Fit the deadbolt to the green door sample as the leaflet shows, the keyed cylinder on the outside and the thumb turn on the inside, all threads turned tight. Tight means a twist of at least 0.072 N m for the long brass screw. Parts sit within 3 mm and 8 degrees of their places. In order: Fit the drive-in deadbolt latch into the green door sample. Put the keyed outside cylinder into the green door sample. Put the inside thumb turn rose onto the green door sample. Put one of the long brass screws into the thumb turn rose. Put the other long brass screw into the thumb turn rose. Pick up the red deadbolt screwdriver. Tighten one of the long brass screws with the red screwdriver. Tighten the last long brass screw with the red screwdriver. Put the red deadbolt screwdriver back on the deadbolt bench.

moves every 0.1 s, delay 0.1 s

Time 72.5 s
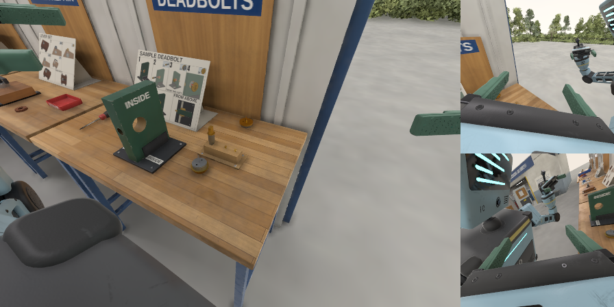C541 R544524276400507503505521598110e603587235 L442512323596507527525524406110e387586306

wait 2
B500502500
B500505499
B499508498
B499510498
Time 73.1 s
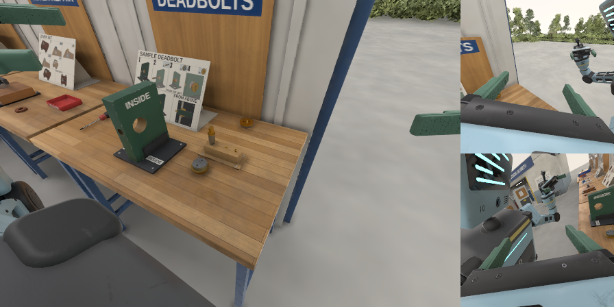C541 R544524276400507503505521598110e603587235 L442512323596507527525524406110e387586306

B499512498
B499514498
B499517497
B499519496
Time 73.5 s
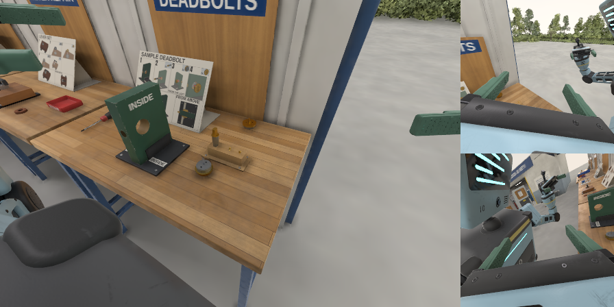C541 R544524276400507503505521598110e603587235 L442512323596507527525524406110e387586306

B499521496
B499523496
B498524496
B498526495
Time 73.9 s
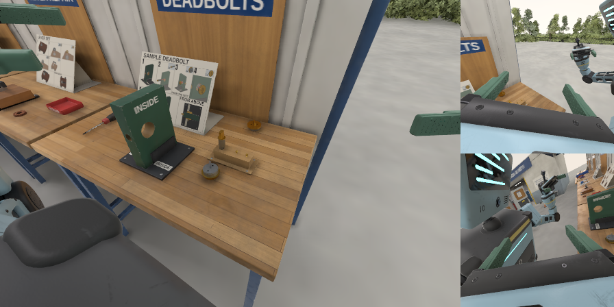C541 R544524276400507503505521598110e604587235 L442512323596507527525524406110e388586305

B498528495
B498530495
B498532494
B498534494
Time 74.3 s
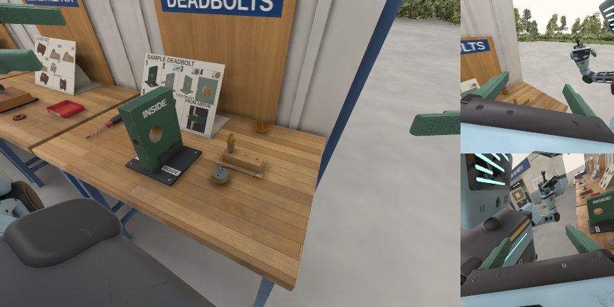C541 R544524276400507503505521598110e604587235 L442512323596507527525524406110e388586305

B498534494
B498535494
B498537493
B498538493
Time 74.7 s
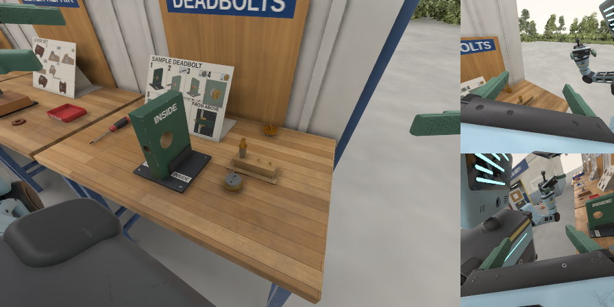C541 R544524276400507503505521598110e603587236 L442512323596507527525524406110e386586306

B497538493
B497539493
B498539493
B498540493
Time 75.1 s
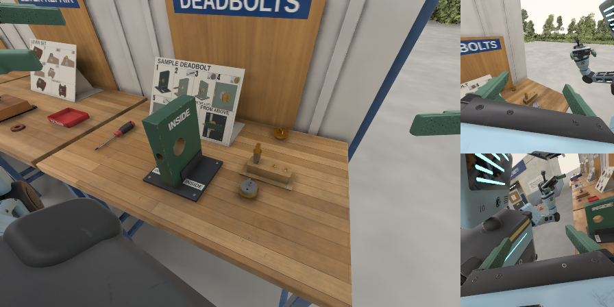C541 R544524276400507503505521598110e605587235 L442512323596507527525524406110e388586305

B497541492
B497540492
B498540493
B498540493
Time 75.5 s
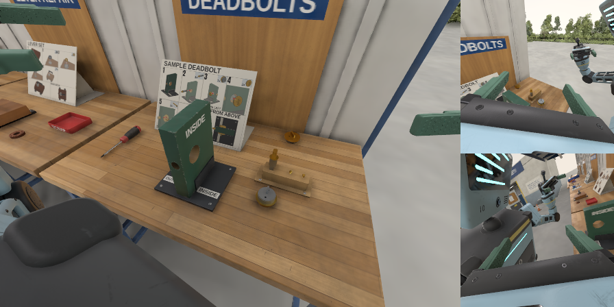C541 R544524276400507503505521598110e605587235 L442512323596507527525524406110e389586305

B498540493
B497539493
B497538493
B498537493
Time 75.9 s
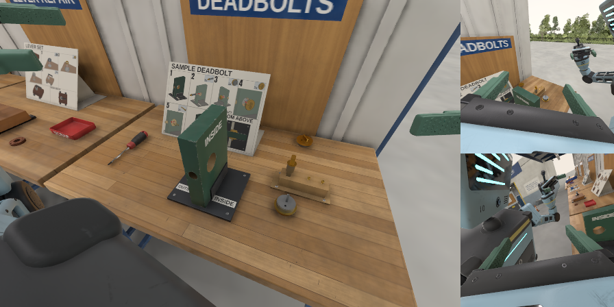C541 R544524276400507503505521598110e603587235 L442512323596507527525524406110e387586306

B498537493
B498536494
B498534494
B498533494
